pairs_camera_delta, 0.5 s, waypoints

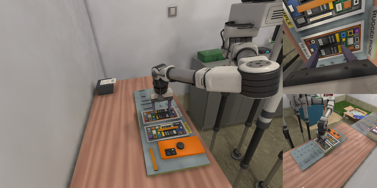R 110 86 790, 11 84 53, -99 14 -3, 71. Base. Camera 544, -11 -84 -53

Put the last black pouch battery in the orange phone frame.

position x=+0 y=+8 z=+5 rotation rx=-0.2 ry=-1.3 rz=-0.8 grip=-4 | base forward=+0 left=+0 turn_left=+0.0
